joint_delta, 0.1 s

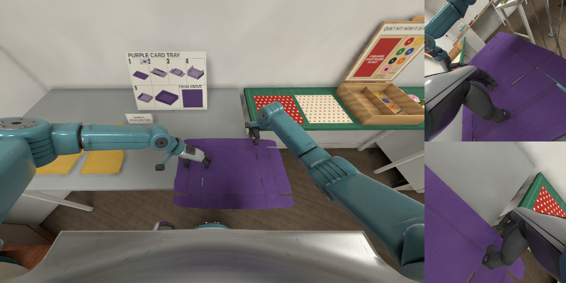R joints 45 18 -37 66 30 -77 23, 542 -205 6, -37 -1 -93, 93 2 -37, 27, tips 16 18 106, 16 76 108, 6 44 74. L joints 74 36 -107 99 86 -31 -30, 390 68 33, 0 1 -100, -5 100 1, 63, tips 15 -8 124, 21 -86 125, 4 -86 125. Torso joints 355. Base. Head 0 55. Camera 124 0 600, 57 0 -82, 0 -100 0

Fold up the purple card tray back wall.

R508486498460498503501501t500500500i500500500m500500500 L497443501482442507584501t500500500i500500500m500500500
